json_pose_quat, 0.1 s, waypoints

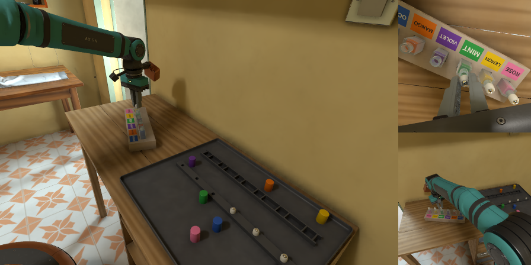R 707 202 883, 0 0 -100, -27 96 0, 14. Camera 289 -605 1278, 60 61 -51, 73 -68 5
{"arm": {"position": [0.707, 0.202, 0.883], "rotation": [0.000, -0.136, 0.991, -0.002], "gripper": 0.014}}

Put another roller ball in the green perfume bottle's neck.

{"arm": {"position": [0.707, 0.202, 0.874], "rotation": [0.000, -0.139, 0.990, 0.000], "gripper": 0.008}}
